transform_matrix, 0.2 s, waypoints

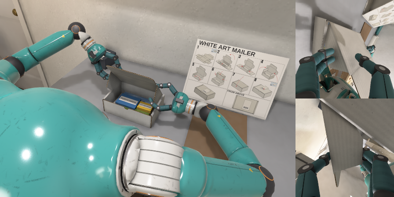R 470 -93 945, 8 100 -2, -80 5 -60, 50, tips 0 -38 145, 12 29 145, -12 29 145. L 500 119 972, -3 -74 -67, 25 -65 72, 51, tips 0 35 145, 12 -34 146, -12 -33 146. Base. Camera -157 -288 1503, 70 25 -67, 38 -92 5
right matrix: 0.597 -0.799 0.077 0.470 -0.061 0.050 0.997 -0.093 -0.800 -0.599 -0.019 0.945; gripper: 0.050; thumb: 0.000 -0.038 0.145; index: 0.012 0.029 0.145; middle: -0.012 0.029 0.145
left matrix: 0.967 0.253 -0.029 0.500 0.149 -0.652 -0.744 0.119 -0.207 0.715 -0.668 0.972; gripper: 0.051; thumb: 0.000 0.035 0.145; index: 0.012 -0.034 0.146; middle: -0.012 -0.033 0.146
base: 0.000 0.000 0.000

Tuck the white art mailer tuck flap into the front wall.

right matrix: 0.602 -0.794 0.078 0.470 -0.069 0.046 0.997 -0.094 -0.795 -0.606 -0.027 0.944; gripper: 0.036; thumb: 0.000 -0.018 0.141; index: 0.012 0.018 0.144; middle: -0.012 0.021 0.144
left matrix: 0.966 0.258 -0.024 0.525 0.155 -0.649 -0.745 0.124 -0.208 0.716 -0.666 0.992; gripper: 0.045; thumb: 0.000 0.030 0.145; index: 0.012 -0.030 0.146; middle: -0.012 -0.029 0.146
